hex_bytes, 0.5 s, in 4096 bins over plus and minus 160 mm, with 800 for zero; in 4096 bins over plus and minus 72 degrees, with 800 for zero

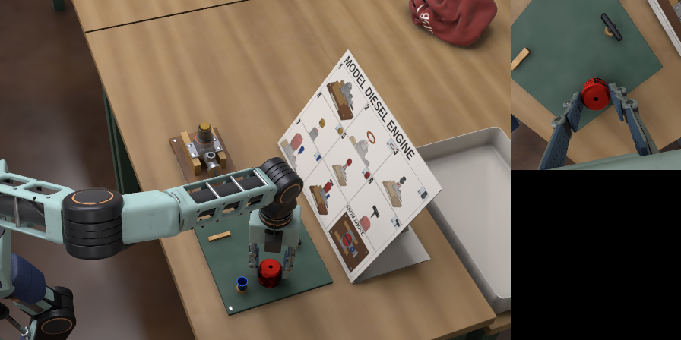R 94 1329 857, 1 100 0, 100 -1 -8, 48. Base. Camera 1382, 4 76 64, 100 -5 0

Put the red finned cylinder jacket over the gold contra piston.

8387E37668008007C7BD1800800800
